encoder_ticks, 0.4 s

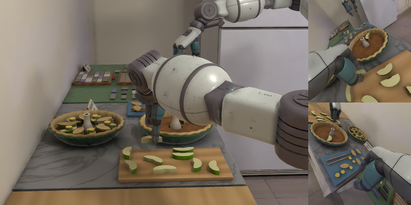R joints 60 108 -29 113 117 -46 -22, 595 -528 144, -1 0 -100, 87 49 0, 27, tips 21 25 153, 22 91 155, 9 55 93. L joints 120 34 -83 92 107 -64 -38, 755 -20 62, 0 0 -100, 2 100 0, 6, tips 21 -39 153, 24 -76 155, 9 -54 84. Torso joints 291. Camera 825 1078 513, -6 -95 -30, -100 6 0
2732,3274,1720,3330,3379,1525,1798,27,21,25,153,22,91,155,9,55,93,3410,2431,1104,3091,3267,1322,1613,6,21,-39,153,24,-76,155,9,-54,84,291

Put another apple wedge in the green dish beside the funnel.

2732,3274,1719,3330,3380,1525,1797,27,21,25,153,22,91,155,9,55,93,3459,2400,1079,3206,3179,1380,1861,0,22,-44,152,24,-72,153,9,-54,82,291
